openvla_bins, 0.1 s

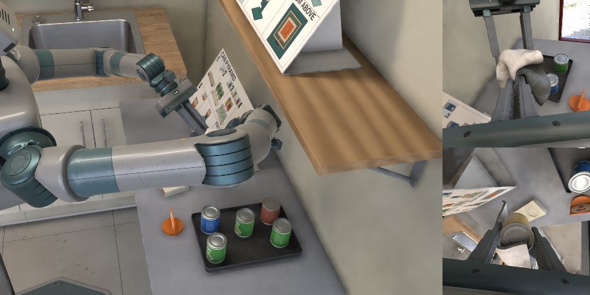R -4 -5 1489, -43 23 87, -50 74 -45, 57. L -45 -40 1506, 64 76 6, -66 59 -47, 10. Base. Camera 1225, 6 -76 -65

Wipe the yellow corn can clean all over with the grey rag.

129 129 127 128 128 127 94 129 129 127 128 128 128 12 128 128 128
